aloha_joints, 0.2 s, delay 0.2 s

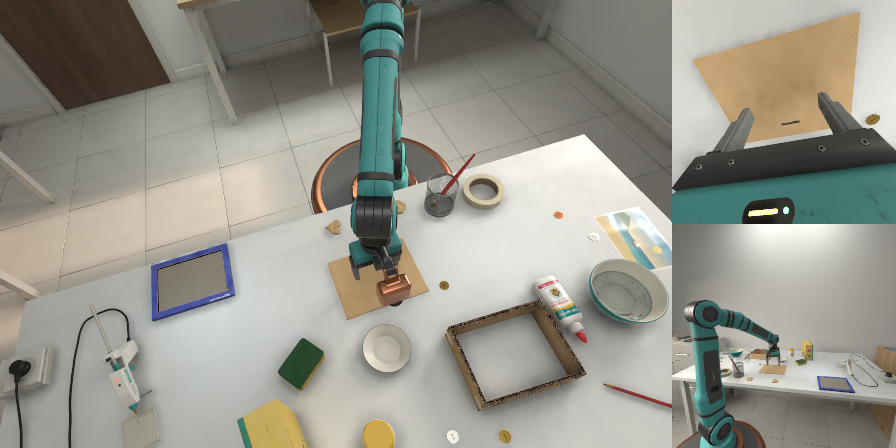R joints 10 -4 122 0 63 -24, 565 -86 48, -1 0 -100, -25 97 0, 90. Base. Camera 998 -122 890, -56 -5 -82, 5 99 -10
[0.168, -0.070, 2.121, 0.000, 1.094, -0.424, 0.82, 0.000, 0.000, 0.000]

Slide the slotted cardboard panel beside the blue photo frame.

[0.170, -0.043, 2.164, 0.000, 1.023, -0.426, 0.82, 0.000, 0.000, 0.000]
